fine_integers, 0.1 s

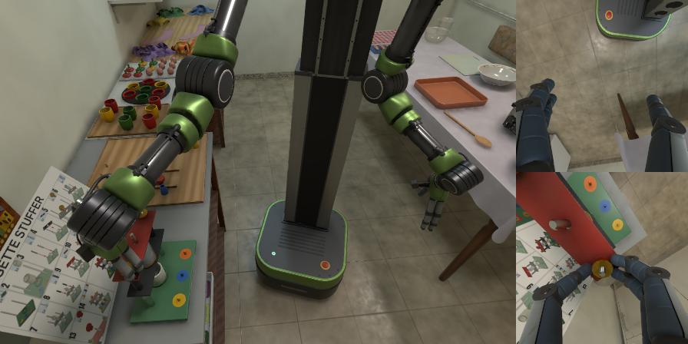R 689 -366 229, 0 1 -100, 26 97 1, 26, tips 0 -22 145, 12 21 147, -12 20 147. L 171 390 24, 0 0 -100, -100 0 0, 126, tips 0 75 145, 12 -74 147, -12 -74 147. Base. Camera 896 3 809, -68 -19 -70, -26 97 -2
68873,-36643,22898,-4100,-31127,-127,2580,0,-2242,14530,1152,2103,14666,-1151,1993,14697,17079,38991,2389,22242,-22175,29,12610,0,7518,14543,1152,-7408,14653,-1151,-7408,14653,0,0,0

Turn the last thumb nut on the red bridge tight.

68865,-36707,22980,4739,-31026,-56,2944,0,-2378,14532,1152,2255,14671,-1151,2318,14703,17069,38986,2397,22249,-22182,46,12610,0,7520,14542,1152,-7410,14652,-1152,-7410,14652,-10,8,3
